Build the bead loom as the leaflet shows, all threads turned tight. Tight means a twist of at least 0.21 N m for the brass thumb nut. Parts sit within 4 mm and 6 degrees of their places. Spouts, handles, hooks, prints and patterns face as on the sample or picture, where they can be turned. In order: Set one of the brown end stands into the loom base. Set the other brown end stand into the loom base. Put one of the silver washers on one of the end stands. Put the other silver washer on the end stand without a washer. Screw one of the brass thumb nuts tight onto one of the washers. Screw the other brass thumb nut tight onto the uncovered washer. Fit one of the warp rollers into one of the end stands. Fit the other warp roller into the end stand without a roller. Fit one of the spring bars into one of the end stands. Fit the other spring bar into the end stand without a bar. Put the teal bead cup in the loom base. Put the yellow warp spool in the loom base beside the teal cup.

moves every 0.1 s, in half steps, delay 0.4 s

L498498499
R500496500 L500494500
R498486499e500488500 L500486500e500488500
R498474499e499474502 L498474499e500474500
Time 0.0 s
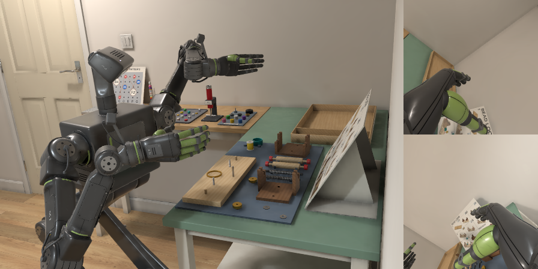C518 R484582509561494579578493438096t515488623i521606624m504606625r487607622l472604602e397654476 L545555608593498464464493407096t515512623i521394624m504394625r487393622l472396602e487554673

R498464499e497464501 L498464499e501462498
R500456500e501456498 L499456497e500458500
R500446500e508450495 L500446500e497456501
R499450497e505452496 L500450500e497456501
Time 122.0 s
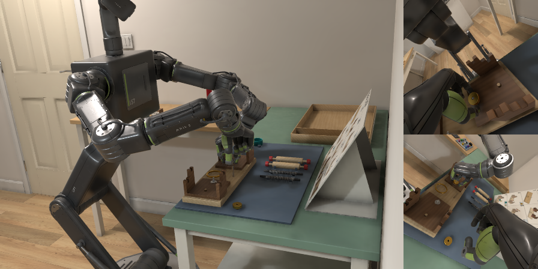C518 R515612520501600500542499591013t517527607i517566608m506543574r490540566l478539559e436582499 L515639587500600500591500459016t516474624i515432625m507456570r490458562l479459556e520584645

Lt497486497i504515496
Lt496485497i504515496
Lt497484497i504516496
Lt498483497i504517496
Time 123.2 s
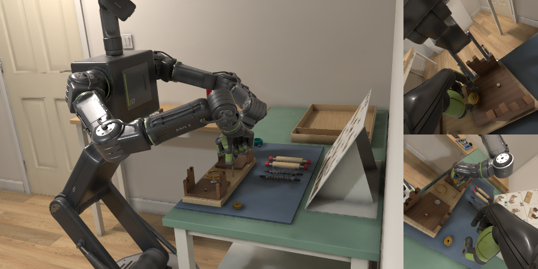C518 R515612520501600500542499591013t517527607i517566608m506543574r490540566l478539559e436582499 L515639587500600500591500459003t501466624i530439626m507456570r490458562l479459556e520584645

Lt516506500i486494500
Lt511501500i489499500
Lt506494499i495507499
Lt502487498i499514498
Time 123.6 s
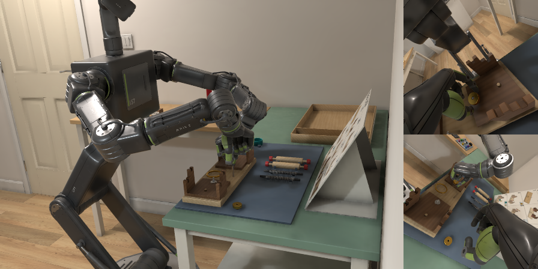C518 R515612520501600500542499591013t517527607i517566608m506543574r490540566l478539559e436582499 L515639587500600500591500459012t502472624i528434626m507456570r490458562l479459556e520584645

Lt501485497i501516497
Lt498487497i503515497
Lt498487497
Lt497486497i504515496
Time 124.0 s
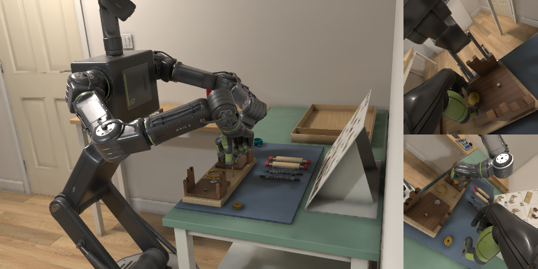C518 R515612520501600500542499591013t517527607i517566608m506543574r490540566l478539559e436582499 L515639587500600500591500459013t516473624i515433625m507456570r490458562l479459556e520584645

Lt497485496i504515495
Lt496485496i504516495
Lt497484496i504516495
Lt498483497i502517495
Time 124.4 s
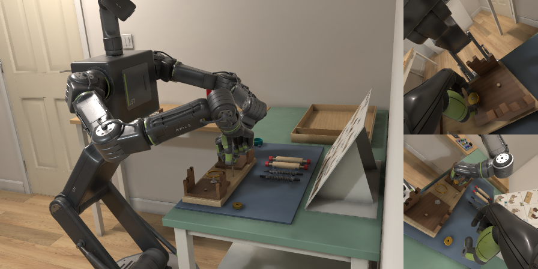C518 R515612520501600500542499591013t517527607i517566608m506543574r490540566l478539559e436582499 L515639587500600500591500459011t514471624i517434626m507456570r490458562l479459556e520584645

Lt500483498i501517496
hold
Lt497500500i503502499
Lt496503500i504499499
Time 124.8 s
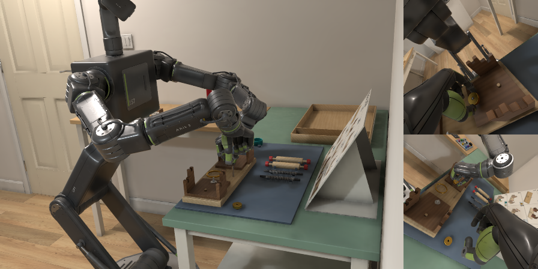C518 R515612520501600500542499591013t517527607i517566608m506543574r490540566l478539559e436582499 L515639587500600500591500459008t507469623i524436626m507456570r490458562l479459556e520584645

Lt497505500i502498499
Lt503507500i497495500
Lt510508500i490493500
Lt516507500i486493500
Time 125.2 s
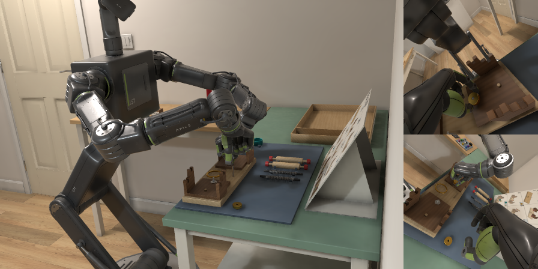C518 R515612520501600500542499591013t517527607i517566608m506543574r490540566l478539559e436582499 L515639587500600500591500459003t501466624i530439626m507456570r490458562l479459556e520584645

Lt513503500i487497500
Lt508497499i493504499
Lt503489498i498512498
Lt502485497i502516497
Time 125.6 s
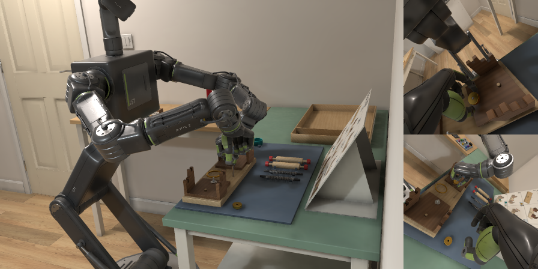C518 R515612520501600500542499591013t517527607i517566608m506543574r490540566l478539559e436582499 L515639587500600500591500459014t505473624i525433626m507456570r490458562l479459556e520584645

Lt498487497i502515497
Lt498487497i503514497
Lt497487497i503514496
Lt497486497i504515496
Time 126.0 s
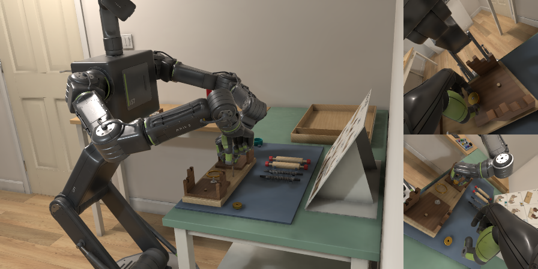C518 R515612520501600500542499591013t517527607i517566608m506543574r490540566l478539559e436582499 L515639587500600500591500459012t516472623i515434625m507456570r490458562l479459556e520584645

Lt497485497i504515496
Lt497484497i504516496
Lt498483497i503516496
Lt499483497i501517495
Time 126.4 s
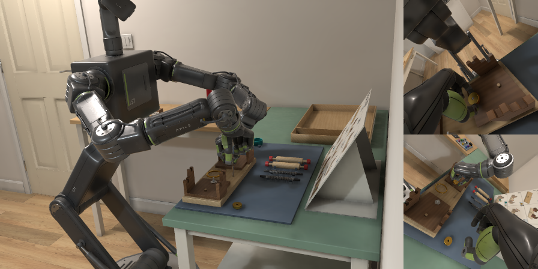C518 R515612520501600500542499591013t517527607i517566608m506543574r490540566l478539559e436582499 L515639587500600500591500459011t513471624i517435626m507456570r490458562l479459556e520584645

Li500517495
Lt495498500i503504500
Lt494501500i504500500
Lt495502500i503498500
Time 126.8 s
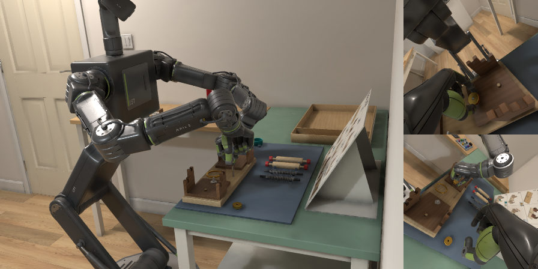C518 R515612520501600500542499591013t517527607i517566608m506543574r490540566l478539559e436582499 L515639587500600500591500459007t506468624i525437626m507456570r490458562l479459556e520584645

Lt500505500i500496499
Lt507507500i493494500
Lt514508500i487493500
Lt515506500i485495500
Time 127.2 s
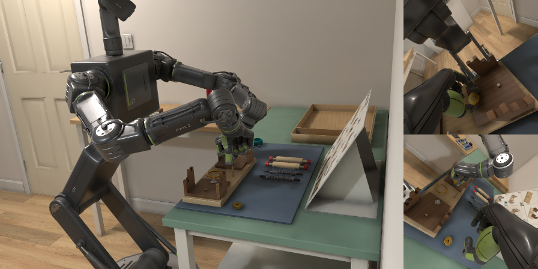C518 R515612520501600500542499591013t517527607i517566608m506543574r490540566l478539559e436582499 L515639587500600500591500459005t500467624i531438626m507456570r490458562l479459556e520584645

Lt510500499i490501499
Lt505492498i496509498
Lt502486497i501515497
Lt498486497i502515497
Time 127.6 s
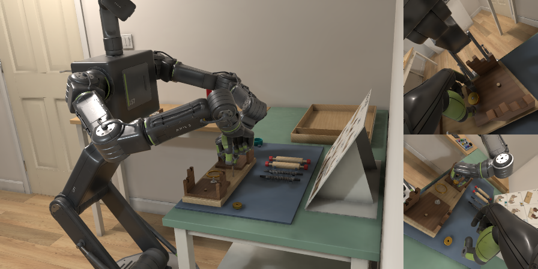C518 R515612520501600500542499591013t517527607i517566608m506543574r490540566l478539559e436582499 L515639587500600500591500459016t509474624i522431626m507456570r490458562l479459556e520584645

hold
Lt498487497i503514496
Lt497486497i504515496
Lt497485497i505515496
Lt496484497i505516496
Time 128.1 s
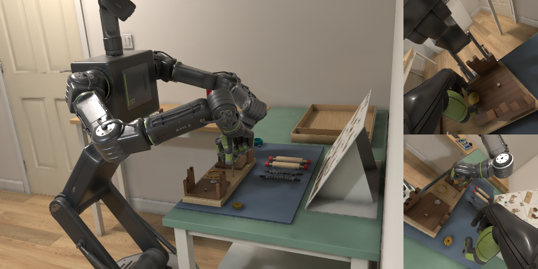C518 R515612520501600500542499591013t517527607i517566608m506543574r490540566l478539559e436582499 L515639587500600500591500459012t515472624i515434626m507456570r490458562l479459556e520584645

Lt497484497i504516496
Lt499483497i503517496
Lt500484497i501517495
Lt495497499i504505499
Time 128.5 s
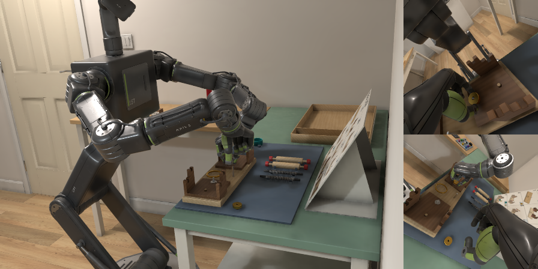C518 R515612520501600500542499591013t517527607i517566608m506543574r490540566l478539559e436582499 L515639587500600500591500459011t512471624i518434626m507456570r490458562l479459556e520584645

Lt494499499i504502499
Lt493501499i504499499
Lt497503500i501498500
Lt504506500i495494500
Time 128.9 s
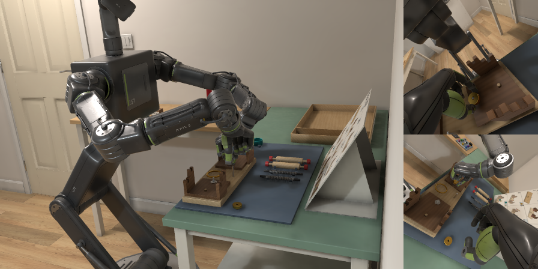C518 R515612520501600500542499591013t517527607i517566608m506543574r490540566l478539559e436582499 L515639587500600500591500460006t506468625i527438626m507456570r490458562l479459556e520584645

Lt512508500i489493500
Lt515507500i485494500
Lt512503500i488498500
Lt507495499i494505499
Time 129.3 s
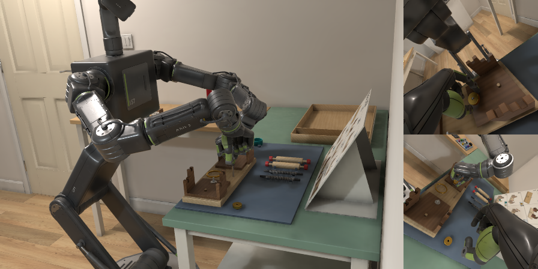C518 R515612520501600500542499591013t517527607i517566608m506543574r490540566l478539559e436582499 L515639587500600500591500459008t499469624i531437626m507456570r490458562l479459556e520584645

Lt503487498i499513498
Lt502484497i502516497
Lt498487497i502515497
Lt497487497i503514496
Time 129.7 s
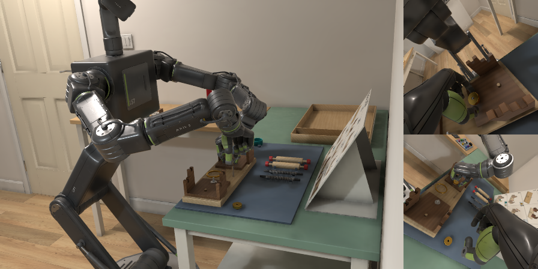C518 R515612520501600500542499591013t517527607i517566608m506543574r490540566l478539559e436582499 L515639587500600500591500459018t514476624i517430626m507456570r490458562l479459556e520584645

Li504515496
Lt497486496i505515495
Lt496485496
Lt495484497i504516496
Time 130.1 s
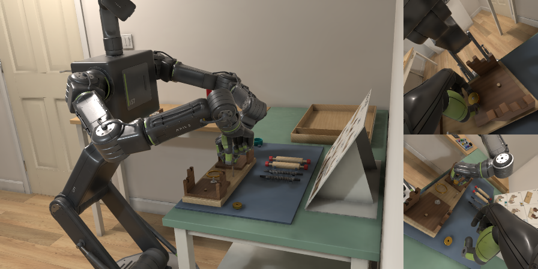C518 R515612520501600500542499591013t517527607i517566608m506543574r490540566l478539559e436582499 L515639587500600500591500459011t515471624i516434626m507456570r490458562l479459556e520584645

Lt495483497
Lt496482497i502517496
Li499517495
Lt492497499i504504499
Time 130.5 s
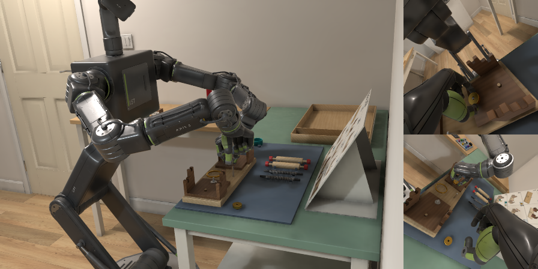C518 R515612520501600500542499591013t517527607i517566608m506543574r490540566l478539559e436582499 L515639587500600500591500460011t513471624i521435626m507456570r490458562l479459556e520584645

Lt491500499i504500499
Lt492501499i503498500
Lt500504500i498495500
Lt509507500i492493500
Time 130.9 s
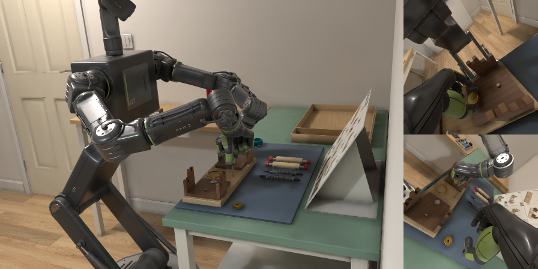C518 R516612520501600500542499591013t517527607i517566608m506543574r490540566l478539559e436582499 L515639587500600500592500460006t507468625i528439626m507456570r490458562l479459556e520584645

Lt515507500i486493500
Lt514505500i486495500
Lt509498499i492502499
Lt504490498i497510498
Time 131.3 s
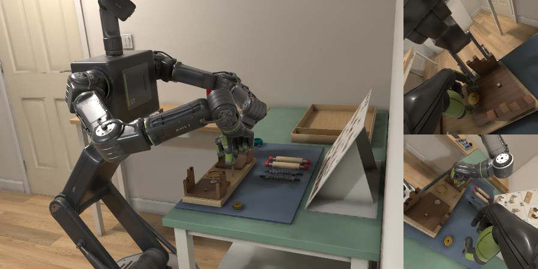C518 R515612520501600500542499591013t517527607i517566608m506543574r490540566l478539559e436582499 L515639587500600500591500459009t500470624i530436626m507456570r490458562l479459556e520584645

Lt502485497i501516497
Lt498486497i502515497
hold
Lt498487496i504514496
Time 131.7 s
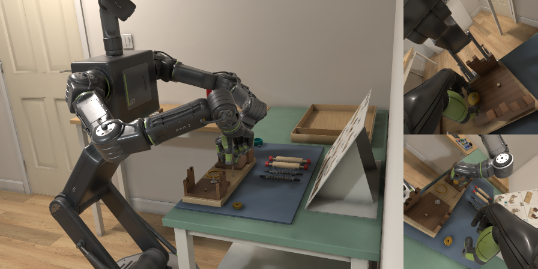C518 R515612520501600500542499591013t517527607i517566608m506543574r490540566l478539559e436582499 L515639587500600500591500459015t515474624i515432625m507456570r490458562l479459556e520584645

Lt497486497i504515496
Lt497485497i505515496
Lt496484497i505516496
Lt497483497i504517496
Lt497483497
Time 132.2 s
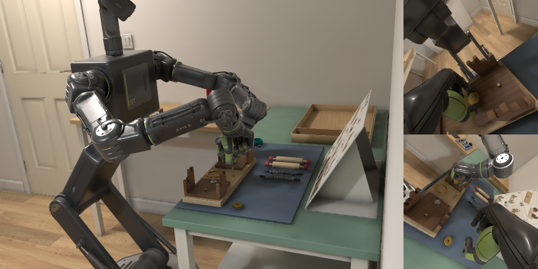C518 R515612520501600500542499591013t517527607i517566608m506543574r490540566l478539559e436582499 L515639587500600500591500459012t514472624i516434626m507456570r490458562l479459556e520584645

Li499517495
Lt492496499i503504499
Lt491498499i505502499
Lt491500498i505499499
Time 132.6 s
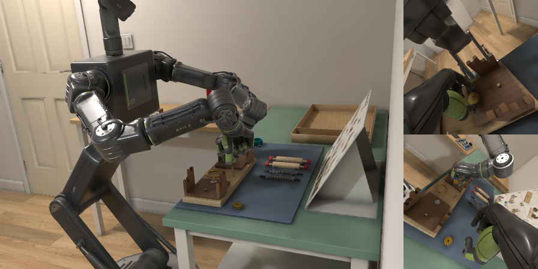C518 R515612520501600500542499591013t517527607i517566608m506543574r490540566l478539559e436582499 L515639587500600500591500460009t510470625i524436626m507456570r490458562l479459556e520584645

Lt498503499i501497499
Lt505507500i494494500
Lt513508500i488493500
Lt515506500i485494500
